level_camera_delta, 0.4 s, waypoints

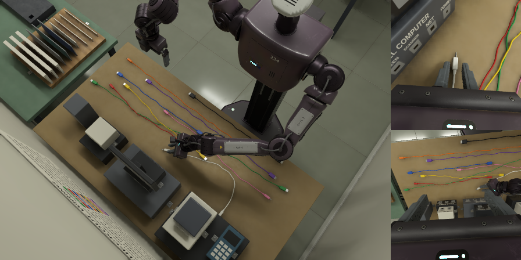R -169 1011 696, 0 100 0, 77 0 -64, 110. L -141 1432 452, -63 77 11, 17 0 99, 23. Base. Camera 1475, -1 93 36, 100 1 0

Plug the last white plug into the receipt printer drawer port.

R500500500500500500500 L488525502500500500500 B500500500
